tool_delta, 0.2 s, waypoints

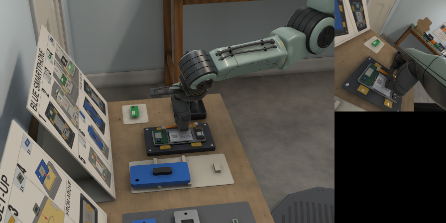R 24 727 1063, 0 100 0, -12 0 99, 0, tips 22 44 128, 26 62 131, 8 53 80, -13 51 70. Base. Camera 756, -1 54 84, 100 2 0

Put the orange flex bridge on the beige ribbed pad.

R494469497500500500501t501504498i500497498m500500500r500500500
